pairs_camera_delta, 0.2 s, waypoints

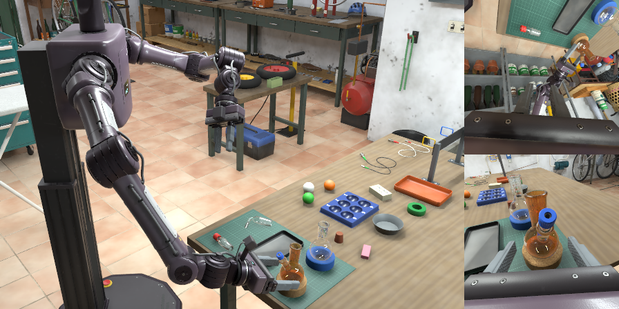R 135 305 1149, 86 16 49, 40 39 -83, 88. L -25 -19 1295, -5 96 -28, 86 -10 -50, 28. Camera 836, 0 -90 -44

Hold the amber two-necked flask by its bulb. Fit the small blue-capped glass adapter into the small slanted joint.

R: position x=-32 y=-12 z=-22 rotation rx=+0.0 ry=-0.1 rz=-0.1 | L: position x=-1 y=+0 z=+0 rotation rx=+0.0 ry=+0.0 rz=+0.1
